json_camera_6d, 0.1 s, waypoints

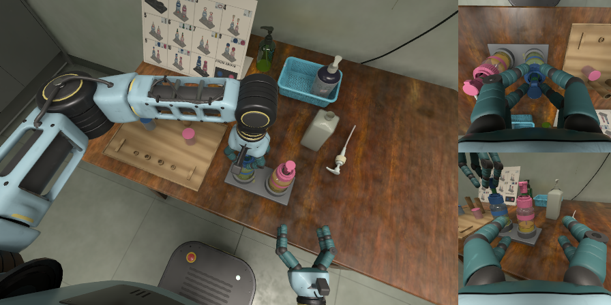R 179 193 550, 3 -88 47, 100 3 0, 82, tips 19 -49 131, 19 49 131, -19 49 131, -19 -49 131. L 42 12 564, -1 42 91, -93 -34 14, 14, tips 19 15 131, 19 -15 131, -19 -15 131, -19 16 131. Base. Camera 711, 1 -41 -91
{"right": {"position": [0.179, 0.193, 0.550], "rotation": [0.009, -0.474, -0.880, 1.000, 0.027, -0.004], "gripper": 0.082, "thumb": [0.019, -0.049, 0.131], "index": [0.019, 0.049, 0.131], "middle": [-0.019, 0.049, 0.131], "ring": [-0.019, -0.049, 0.131]}, "left": {"position": [0.042, 0.012, 0.564], "rotation": [-0.367, 0.842, -0.396, -0.930, -0.339, 0.142], "gripper": 0.014, "thumb": [0.019, 0.015, 0.131], "index": [0.019, -0.015, 0.131], "middle": [-0.019, -0.015, 0.131], "ring": [-0.019, 0.016, 0.131]}, "base": [0.000, 0.000, 0.000]}

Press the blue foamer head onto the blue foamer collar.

{"right": {"position": [0.179, 0.193, 0.551], "rotation": [0.009, -0.475, -0.880, 1.000, 0.027, -0.004], "gripper": 0.083, "thumb": [0.019, -0.050, 0.131], "index": [0.019, 0.050, 0.131], "middle": [-0.019, 0.050, 0.131], "ring": [-0.019, -0.050, 0.132]}, "left": {"position": [0.042, 0.011, 0.565], "rotation": [-0.367, 0.843, -0.394, -0.930, -0.339, 0.142], "gripper": 0.014, "thumb": [0.019, 0.015, 0.131], "index": [0.019, -0.015, 0.131], "middle": [-0.019, 0.000, 0.125], "ring": [-0.019, 0.000, 0.125]}, "base": [0.000, 0.000, -0.001]}
